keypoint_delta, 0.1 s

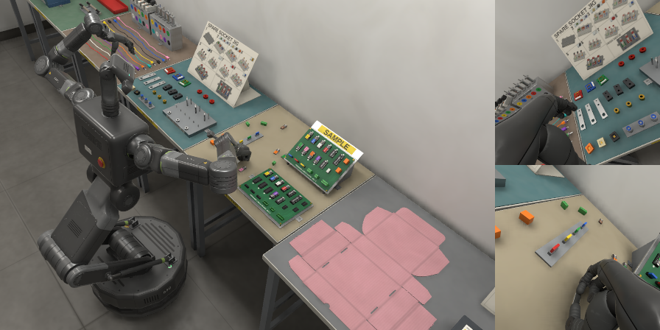R 24 1343 1366, 0 100 0, 65 0 76, 7, tips 18 31 107, 18 61 108, 7 44 65, -10 41 58, -22 41 52. L -551 1109 1836, 0 100 0, -70 0 -71, 96, tips 15 12 123, 21 -106 124, 4 -106 125, -13 -107 122, -28 -104 102. Base. Camera 1346, 3 70 71, 100 -5 0

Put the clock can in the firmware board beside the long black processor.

R501488499505501506496501495t501509496i502490495m499500498r500500499l500501499 L500500500 B500500500
